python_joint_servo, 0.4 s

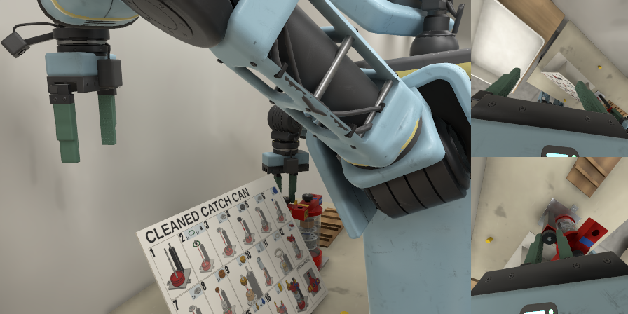R joints 87 53 -82 125 -95 93 115, 354 -221 173, 0 0 -100, -70 -71 0, 27. L joints -20 129 43 98 -55 93 -125, 402 356 411, 0 0 -100, 40 -92 0, 110. Torso joints 517. Base. Camera -50 755 515, 48 -85 -21, -87 -49 -2
right.servo_j([1.526, 0.930, -1.426, 2.175, -1.654, 1.630, 2.012])
right.gripper.move(0.027)
left.servo_j([-0.353, 2.253, 0.744, 1.709, -0.967, 1.615, -2.175])
left.gripper.move(0.110)
torso.move(0.517)
base.move(0.000, 0.000, 0.000)

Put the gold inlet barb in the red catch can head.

right.servo_j([1.534, 0.936, -1.420, 2.164, -1.643, 1.636, 2.003])
right.gripper.move(0.038)
